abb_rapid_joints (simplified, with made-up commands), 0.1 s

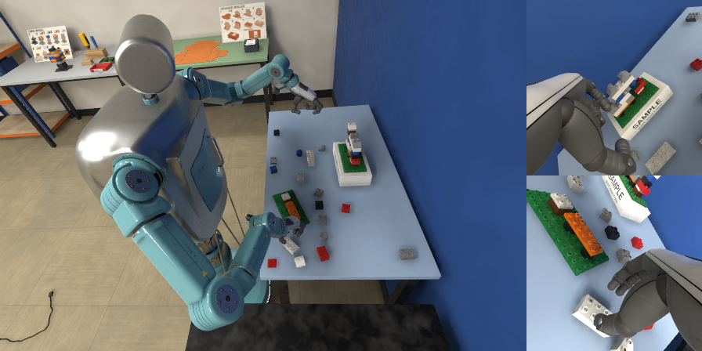R joints 47 38 -90 110 17 -50 50, 370 -68 54, 0 0 -100, 76 65 0, 40, tips 16 21 124, 21 75 125, 4 77 125. L joints 21 51 0 119 52 -89 15, 453 360 291, 0 0 -100, -99 15 1, 31, tips 16 -15 107, 16 -79 108, 6 -44 74. Torso joints 396. Base. Camera 402 -613 926, -12 70 -70, 99 6 -11
T_ROB_R: MoveAbsJ [47.5,37.8,-89.7,109.8,17.1,-49.9,49.9], v10, fine, tool0;
T_ROB_R: g_MoveTo 40.4;
T_ROB_R: Set_thumb [15.5,20.7,123.8];
T_ROB_R: Set_index [21.0,75.0,124.7];
T_ROB_R: Set_middle [4.2,77.2,124.6];
T_ROB_L: MoveAbsJ [21.1,50.7,0.4,119.2,51.7,-88.8,15.0], v10, fine, tool0;
T_ROB_L: g_MoveTo 30.8;
T_ROB_L: Set_thumb [15.5,-15.4,107.0];
T_ROB_L: Set_index [15.9,-78.6,107.9];
T_ROB_L: Set_middle [6.2,-43.8,74.3];
Set_torso [395.8];
Set_base [0.0,0.0,0.0];

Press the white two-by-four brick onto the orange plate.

T_ROB_R: MoveAbsJ [47.5,38.9,-90.1,109.4,17.3,-48.2,49.1], v80, fine, tool0;
T_ROB_R: g_MoveTo 48.4;
T_ROB_R: Set_thumb [15.2,15.0,124.1];
T_ROB_R: Set_index [21.0,78.3,125.2];
T_ROB_R: Set_middle [4.1,78.6,125.1];
T_ROB_L: MoveAbsJ [21.1,50.7,0.4,119.2,51.6,-88.8,15.0], v10, fine, tool0;
T_ROB_L: g_MoveTo 30.6;
T_ROB_L: Set_thumb [15.4,-15.1,106.9];
T_ROB_L: Set_index [16.0,-78.3,108.0];
T_ROB_L: Set_middle [6.3,-43.8,74.4];
Set_base [0.1,0.0,0.0];
